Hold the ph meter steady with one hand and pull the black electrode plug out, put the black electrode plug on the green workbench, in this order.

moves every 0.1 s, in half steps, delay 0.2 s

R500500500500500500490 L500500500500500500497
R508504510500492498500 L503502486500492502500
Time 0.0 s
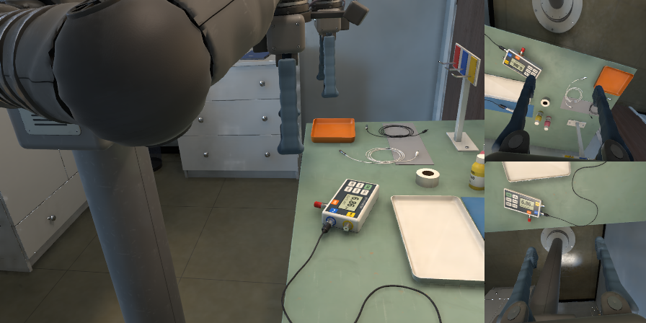C526 R514556392500600500491500400124e483511317 L543565475500600500509500600124e522510555

R519510525499478496471 L508504465496478507491
R532530545498458491500 L516514432493458513500
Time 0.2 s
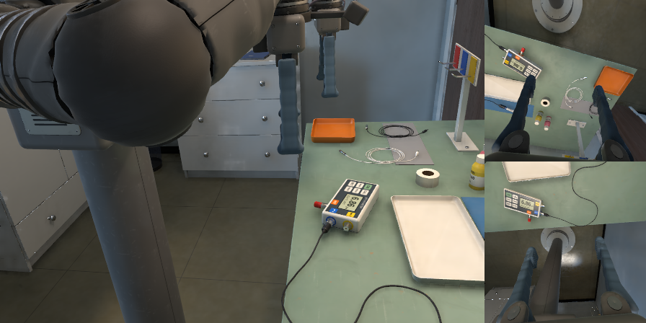C526 R514556392500600500491500400124e483511317 L543565475500600500509500600124e522510555

R543556560497440487460 L523528403491442519486
R544584564497430485464 L528546385489432520500
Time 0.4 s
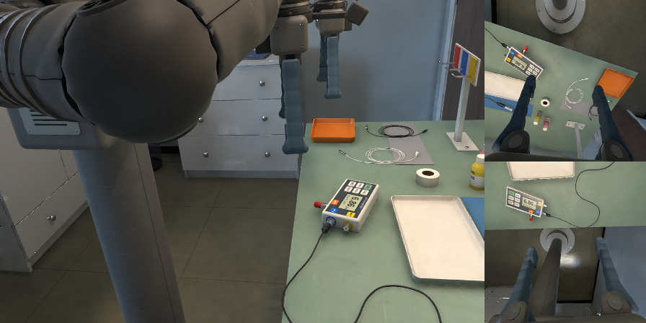C526 R517558395502600500502500400110e486511319 L544566470497600498498502600115e525512551

R541602561497424485470e529512534 L528566381489426522494
R535612552498422483500e519498525 L529584390489424522500
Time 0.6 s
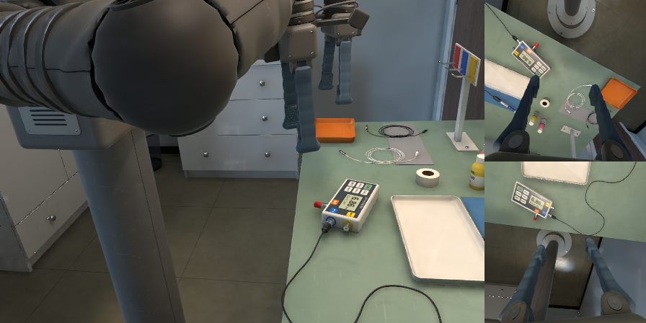C526 R520563399505600499517498401075e488512321 L546568463492600496484503599109e527513548

R530618544498422483478e514484518 L524598399487424521494
R525620533498424483500e509484514 L521608414487424520500
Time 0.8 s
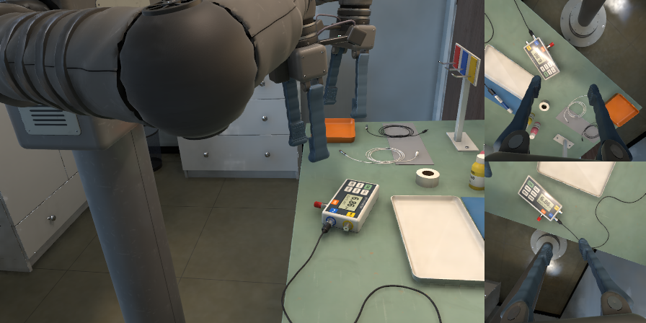C526 R523571404509600500538496408054e491514325 L549574453487599491462504593103e531519540

R521618526500426484491e510466517 L513614429487426520500
R517602514499434485500e509446521 L506602450490436516500
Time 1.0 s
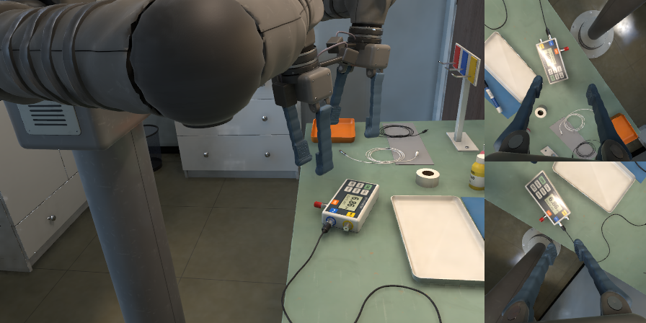C526 R526582408514599501558493419036e492512327 L551582444483597484443503582097e534526534

R511578507501448488500e509436523 L502582467491450512500
R506548499500466492500e506450518 L500552484494466507500
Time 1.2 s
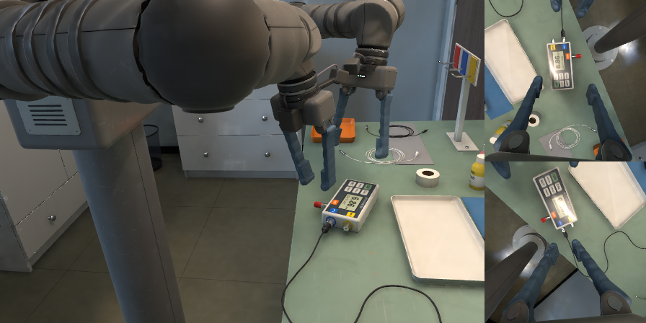C526 R528592410518598504573489433029e493511329 L552592439481596478426502568097e533535531

Re502472509 L499528494495482503497
hold
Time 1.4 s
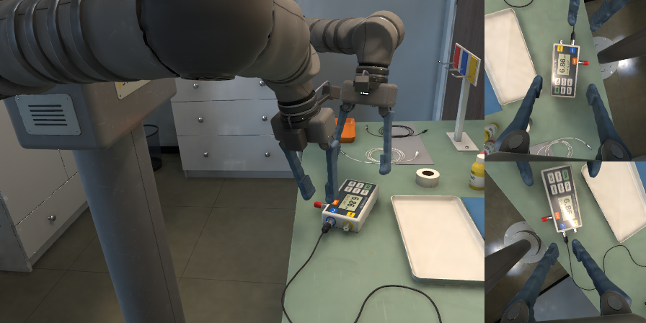C526 R529599411520598507583486446029e495503332 L552599436481594472416500555097e531545530

hold
hold
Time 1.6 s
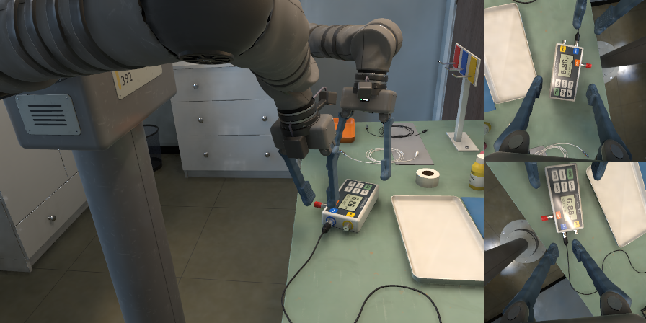C526 R529600410521598507584486448029e495502332 L552600435482594471415500552097e530546530

hold
hold
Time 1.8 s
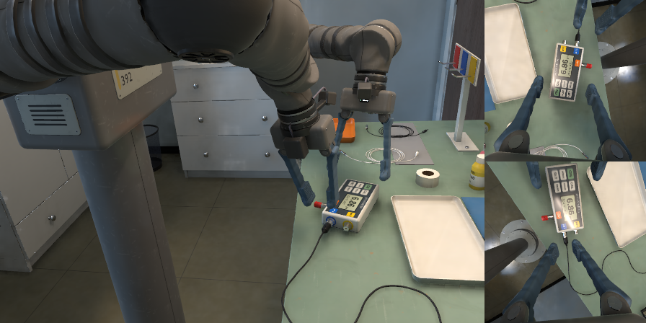C526 R529600410521597507585486448029e495502332 L552601435482594471415500552094e530546531

R502514500 L500512498
R504528499 L499528496
R507546498 L498546493
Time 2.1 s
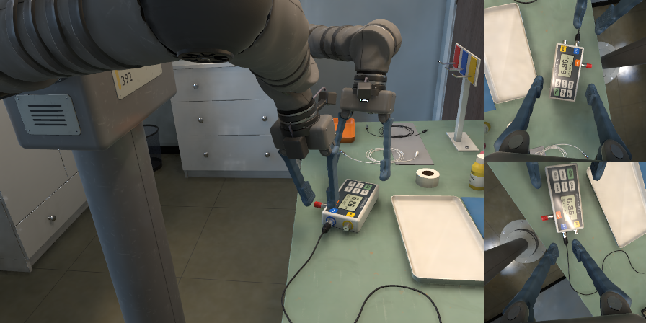C526 R529600410521597507584486448029e495502332 L552601435482594471415500552094e530546531

R507556496 L496554491
R507560496 L494558492
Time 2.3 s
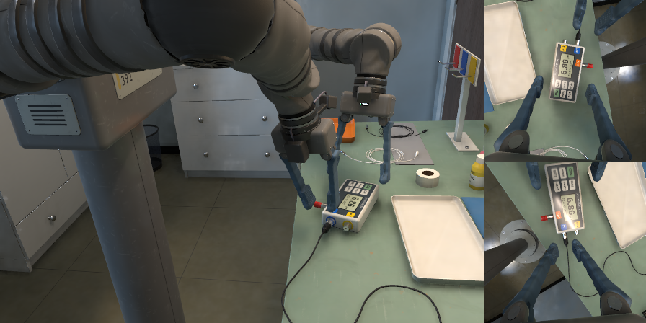C526 R529603410521598507584486448029e495503332 L552603435482594471415500552094e530547530

R507556496 L494554490
R505544495 L496544493
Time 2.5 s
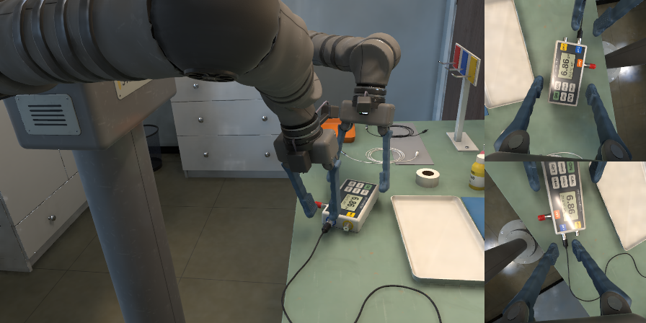C526 R530609410521598507585486448029e496507333 L551609434482594471415500552094e529550529

R505532497 L497532495e492522492
R502518499 L499518498
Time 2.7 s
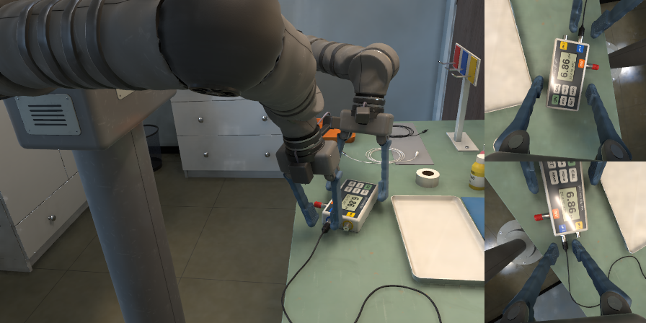C526 R530612410521598507585486448029e497509334 L551613434482594471415500552094e528551529

hold
L500502500
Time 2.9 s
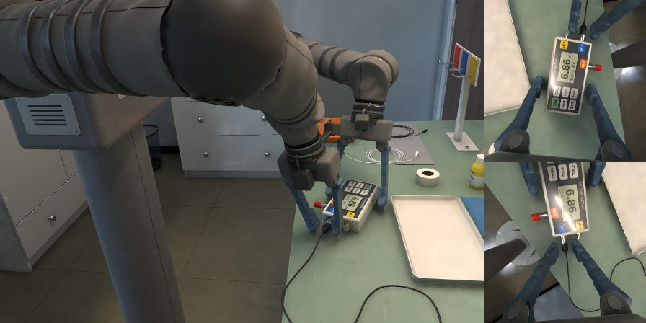C526 R531615409521598507584486448029e497512334 L551616433482594471415500552094e527554528

L500500500500500500469
hold
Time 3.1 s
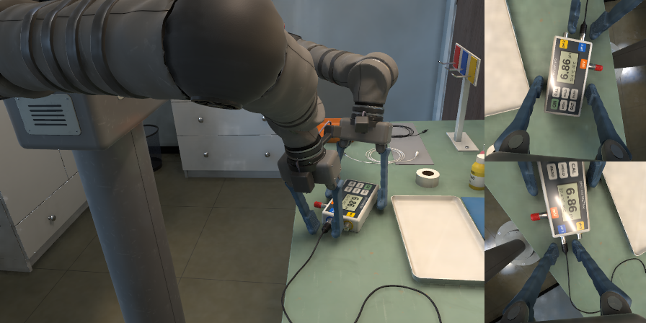C526 R531615409521598507584486448029e497512334 L551616433482594471415500552094e527554528

hold
hold
hold
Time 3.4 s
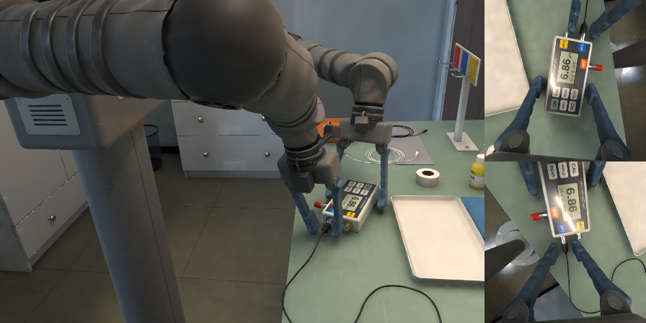C526 R531615409521598507584486448029e497512334 L550616433482594471415500552090e527554528

hold
hold
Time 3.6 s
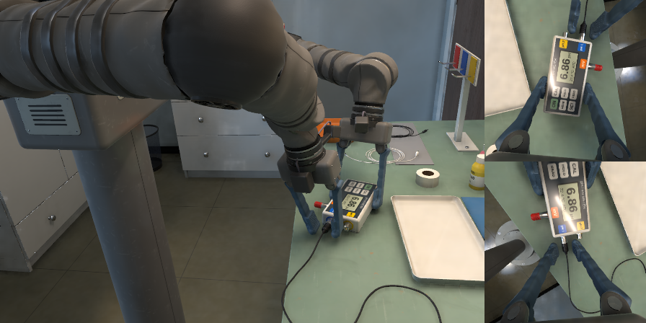C526 R531615409521598507584486448029e497512334 L550616433482594471415500552074e527554528

hold
R500500500500500500470
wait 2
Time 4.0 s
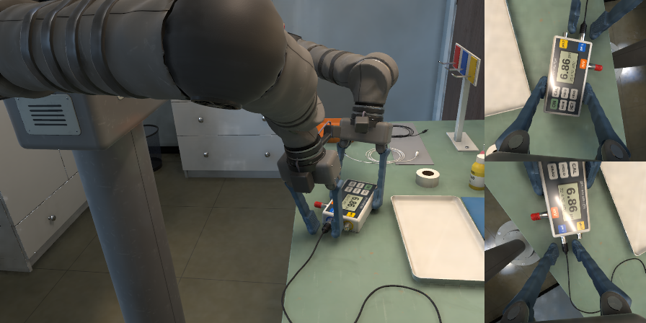C526 R531615409521598507584486448029e497512334 L550616433482594471415500552074e527554528

hold
hold
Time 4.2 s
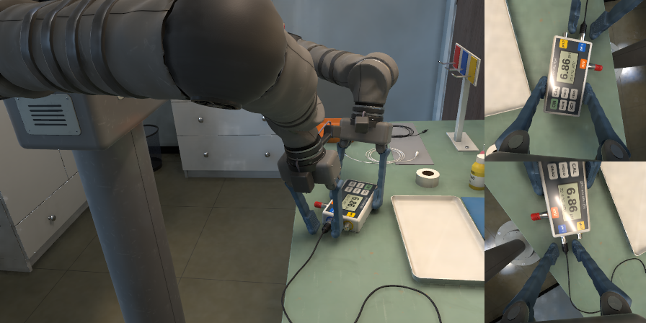C526 R531615409521598507584486448023e497512334 L550616433482594471415500552074e527554528

hold
R499500498
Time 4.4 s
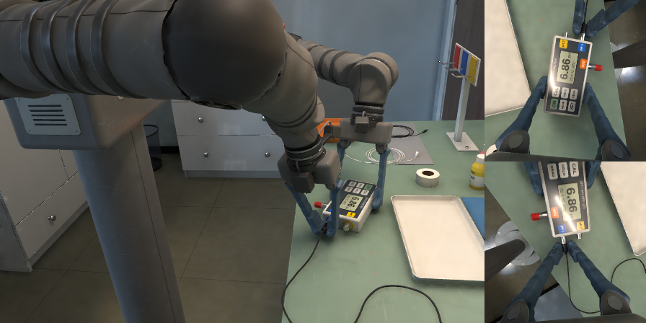C526 R531615409521597507584486448011e497512334 L550616433482594471415500552074e527554528

R497500495
R493500488
R490500483
R487500478 L503500503
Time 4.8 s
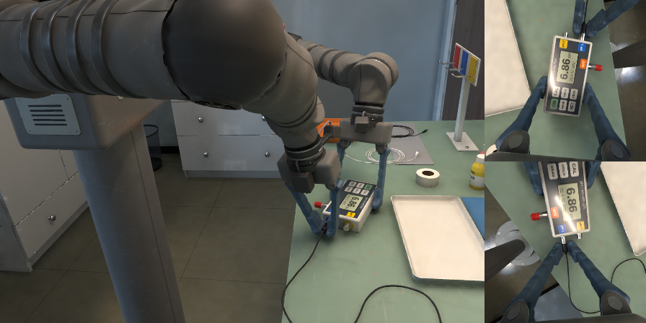C526 R531615409521597508584486448011e497512334 L550616433482594471415500552074e527554528

R484500473
R480500471
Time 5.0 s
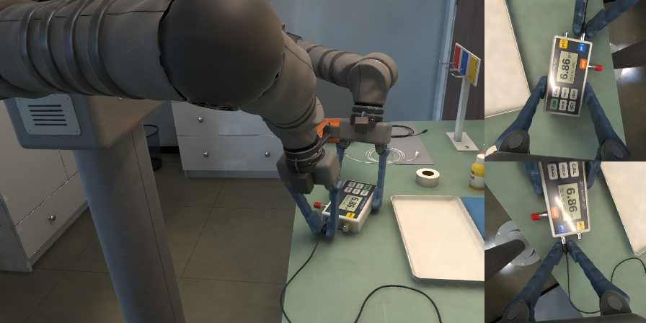C526 R530615408521597508585486449011e496512333 L550616432482594470415500552074e527554528

R483498475
R487500478
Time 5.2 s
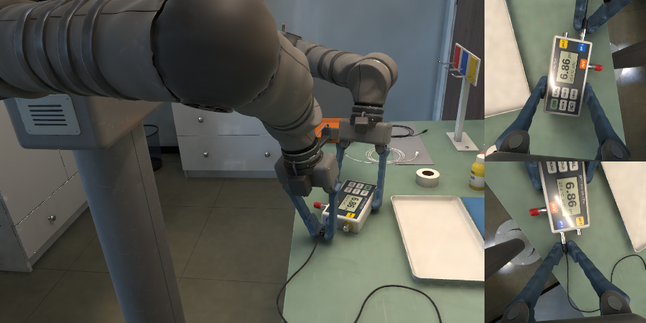C526 R529615406521597508584486448011e495511331 L550616433482594471415500552074e527554528

R488500481
R491500486
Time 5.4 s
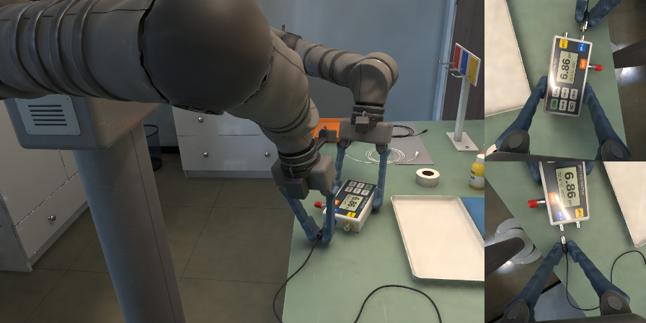C526 R528615404521597508584486448011e494511329 L551616433482594471415500552074e527554528

hold
hold
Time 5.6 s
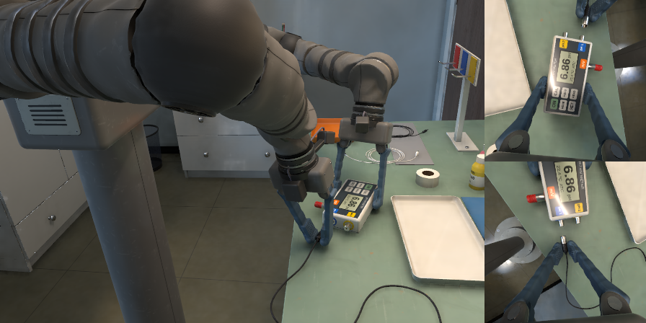C526 R527615402521597508584486448011e493511327 L551616433482594471415500552074e527554528

hold
R506500491
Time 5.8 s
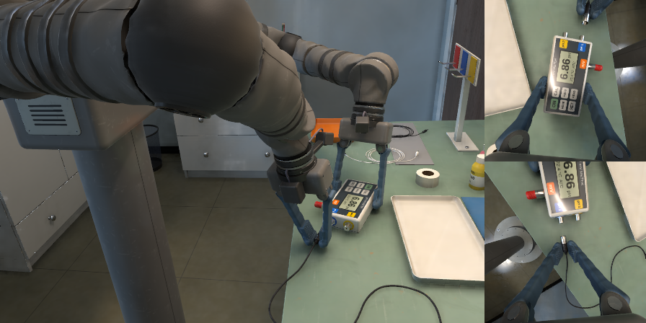C526 R526615401521597508584486448011e492511327 L551616433482594471415500552074e527554528

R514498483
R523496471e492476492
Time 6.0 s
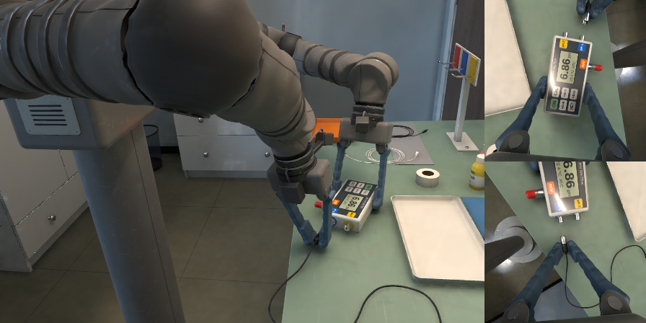C526 R526615401521598507584486448011e492511327 L551616433482594471415500552074e527554528

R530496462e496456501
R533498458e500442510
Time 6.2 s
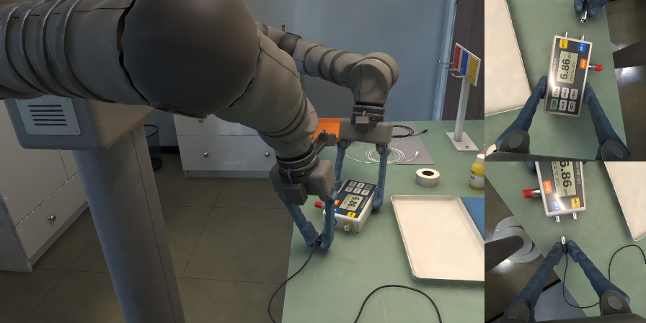C526 R527615400521597507585486448011e491510326 L551616433482594471415500552074e527554528

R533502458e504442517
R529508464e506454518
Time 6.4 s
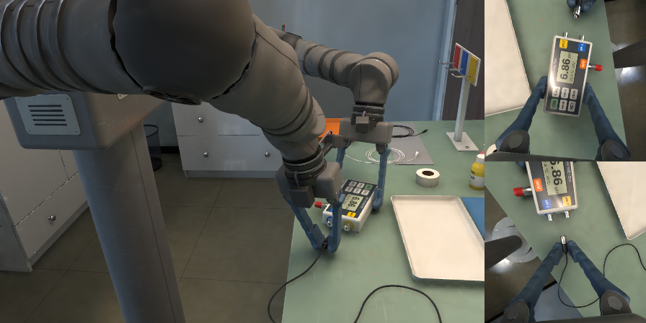C526 R530615396521597508584486448011e491507326 L551616433482594471415500552074e527554528

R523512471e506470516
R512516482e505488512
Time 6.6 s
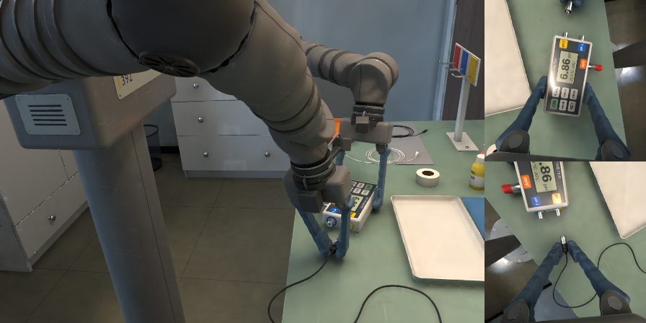C526 R533615393521597508585486448012e491502327 L551616433482594471415500552074e527554528

R507514489
hold
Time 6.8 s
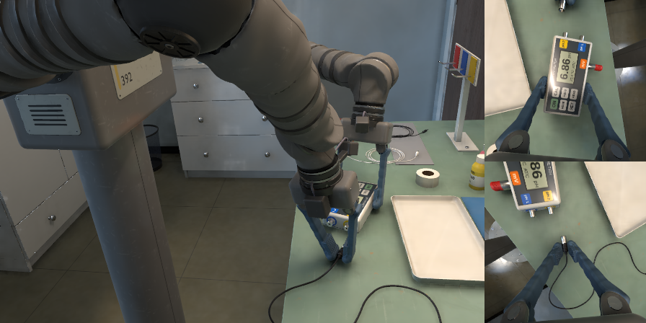C526 R535616391521598508585486448011e492499328 L551616433482594471415500552074e527554528

hold
R500502500
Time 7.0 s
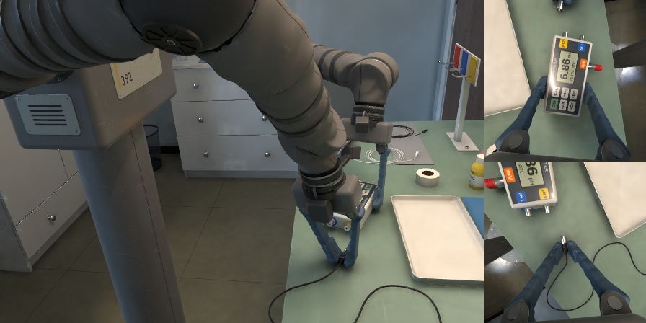C526 R535617390521598508584486448011e492499329 L551616433482594471415500552074e527554528

hold
hold
hold
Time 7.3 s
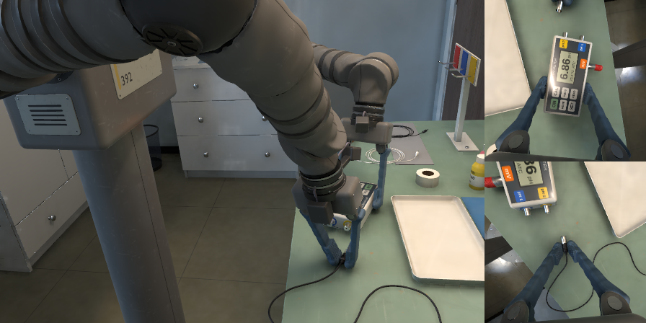C526 R535618390521597507584486448011e492499329 L551616433482594471415500552074e527554528

R500500500500500500519 L500500500500500500521
hold
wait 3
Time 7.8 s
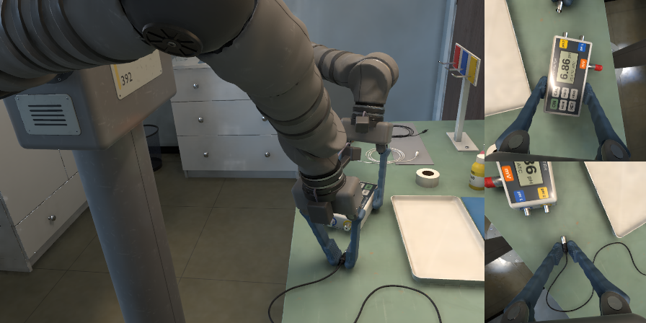C526 R535618390521597507584486448011e492499329 L551616433482594471415500552074e527554528

hold
hold
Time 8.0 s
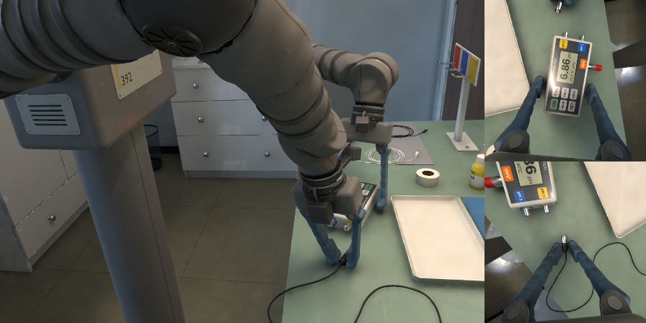C526 R536617389521597507584485448023e492499329 L551616433482594471415500552095e527554528

hold
R495498503 L500494500
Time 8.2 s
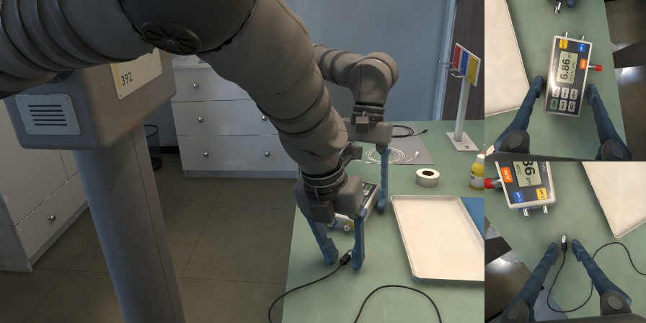C526 R536617389521597507584485448029e492499329 L551616433482594471415500552095e527554528

R493488504 L501484502
R491468504e492470500 L503466505
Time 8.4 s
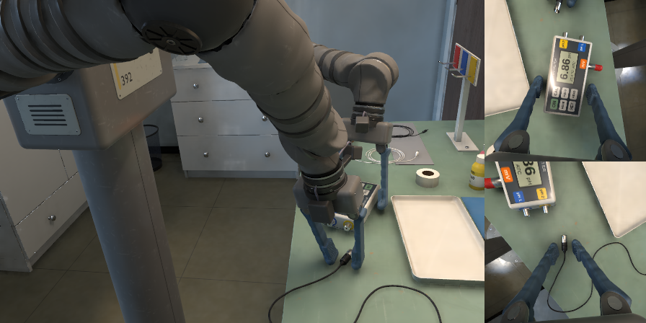C526 R536617389521597507584485448029e492499329 L551616433482594471415500552095e527554528

R489444504e485446501 L506448510
R481426502e479428501 L507430512
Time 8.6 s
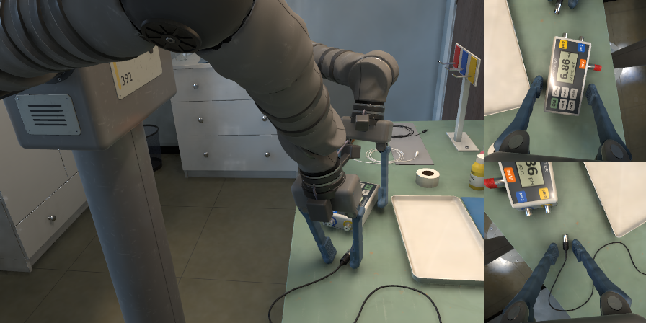C526 R535616390521598507585486448030e492497329 L551614434482594471415500552095e528553528

R472416504e471418501 L509418514
R465412502e465414502 L509414514
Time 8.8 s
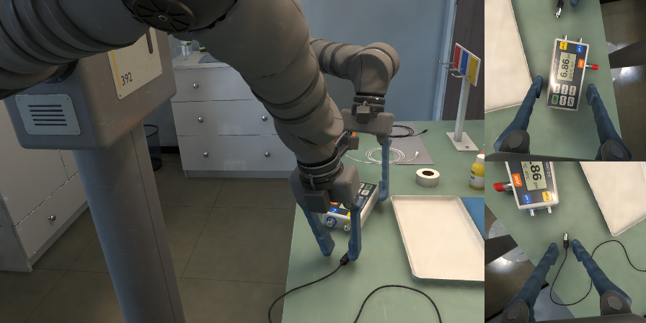C526 R533610390521597508584486449030e490492329 L551608435482594471415500552095e528550530

R461414501e461416501 L508414516
R463426499e461426501 L508426516
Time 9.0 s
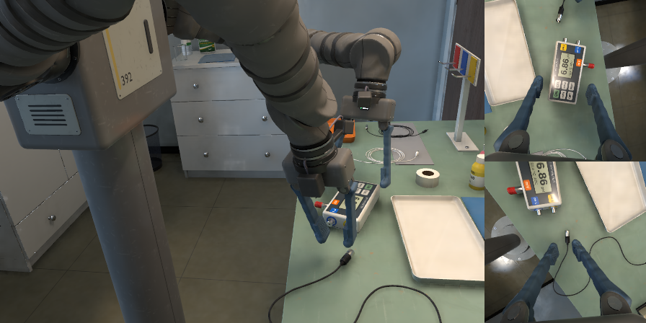C526 R531602390521597508584485448030e487484329 L552601436482594471415500552095e530546531

R469444501e468444503 L507442512
R477466501e479462503 L504462507
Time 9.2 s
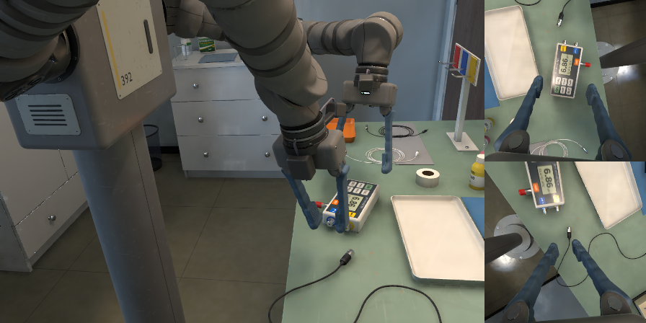C526 R528597390522597508584485448030e485481329 L553596437482594471415500552095e530545531

hold
R496494499 L501492502
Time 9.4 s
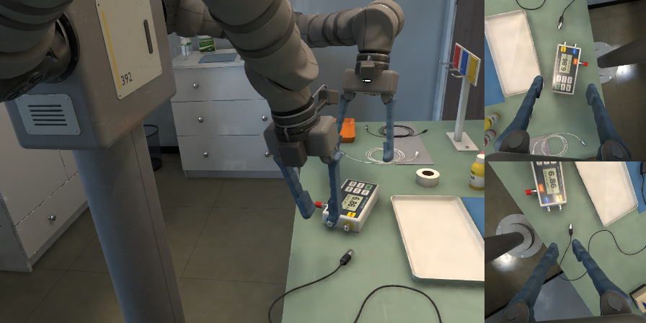C526 R525592390522597508584485448030e482475329 L553591438482594471415500552095e531542532

hold
hold
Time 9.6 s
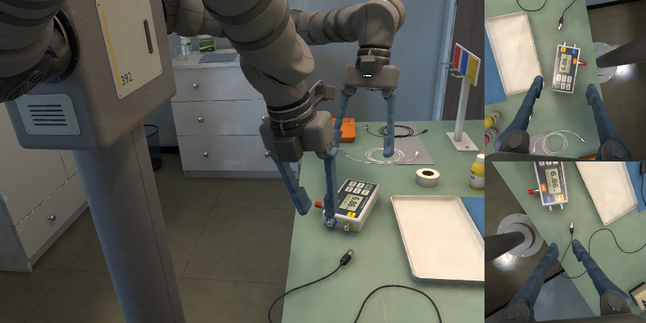C526 R524591390521597508584486448030e481473329 L553589438482594471415500552095e531540532

hold
hold
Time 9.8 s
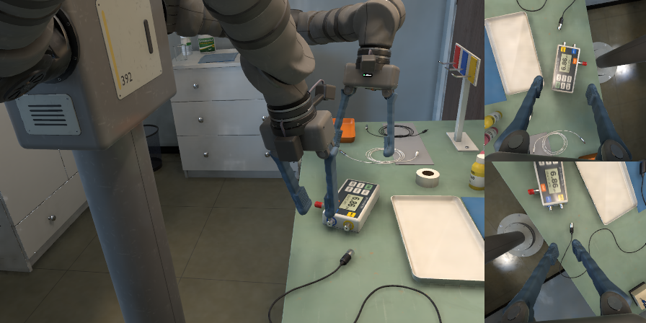C526 R524591390521597507584486448030e481473329 L554589438482594471415500552095e531540533

hold
hold
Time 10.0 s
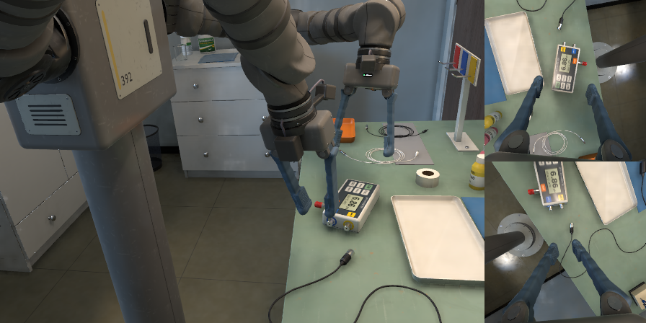C526 R524591390521597507584486448030e481473329 L554589438482594471415500552095e531540533

hold
hold
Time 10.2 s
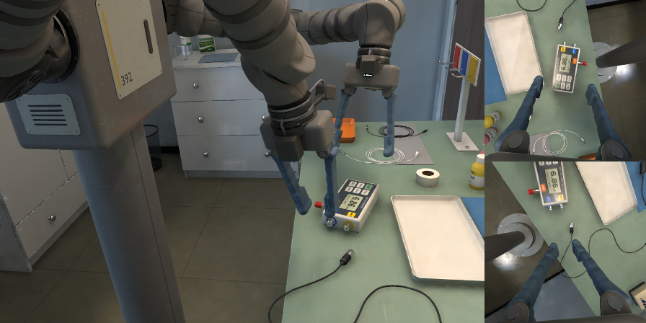C526 R524591390521597507584486448030e481473329 L554589438482594471415500552095e531540533

hold
hold
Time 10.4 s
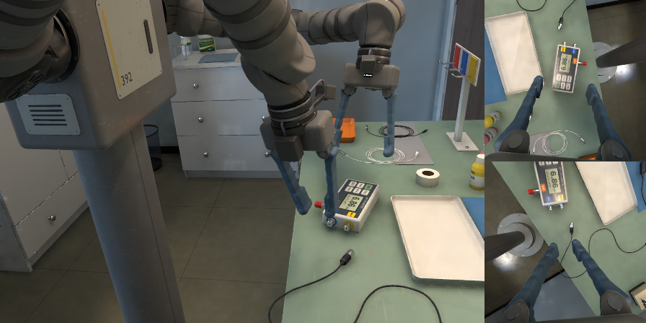C526 R524591390521597507584486448030e481473329 L554589438482594471415500552095e531540533

hold
hold
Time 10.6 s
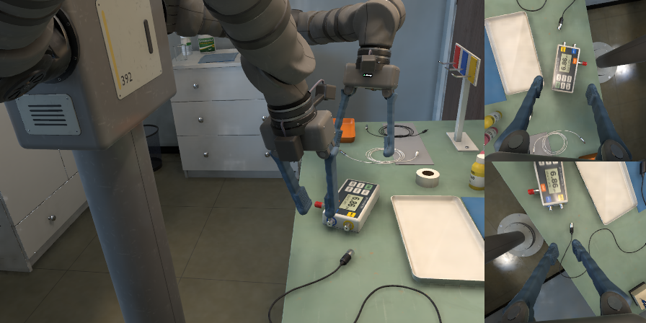C526 R524591390521597507584486448030e481473329 L554589438482594471415500552095e531540533

done
